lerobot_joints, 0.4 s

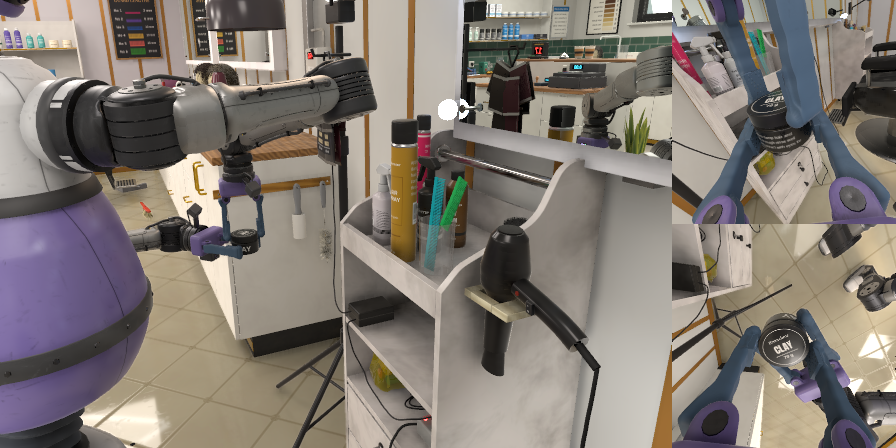R joints 97 40 -112 110 -91 72 -142, 441 -180 871, 0 0 -100, -52 85 0, 57. L joints 28 -4 -42 62 -72 59 -94, 440 -180 835, -14 -99 0, -99 14 0, 56. Torso joints 219. Camera -551 -704 1246, 91 28 -31, 29 -96 -3
{"right_j1.pos": 96.9, "right_j2.pos": 39.7, "right_j3.pos": -112.0, "right_j4.pos": 109.8, "right_j5.pos": -90.8, "right_j6.pos": 71.7, "right_j7.pos": -142.4, "right_grip.pos": 57, "left_j1.pos": 28.5, "left_j2.pos": -4.1, "left_j3.pos": -42.3, "left_j4.pos": 61.9, "left_j5.pos": -72.2, "left_j6.pos": 59.4, "left_j7.pos": -93.9, "left_grip.pos": 56, "t1.pos": 219.5}

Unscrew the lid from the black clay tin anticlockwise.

{"right_j1.pos": 97.0, "right_j2.pos": 39.9, "right_j3.pos": -111.8, "right_j4.pos": 109.9, "right_j5.pos": -90.6, "right_j6.pos": 71.8, "right_j7.pos": -145.1, "right_grip.pos": 47, "left_j1.pos": 28.5, "left_j2.pos": -4.1, "left_j3.pos": -42.4, "left_j4.pos": 62.2, "left_j5.pos": -72.1, "left_j6.pos": 59.3, "left_j7.pos": -93.7, "left_grip.pos": 46, "t1.pos": 217.3}
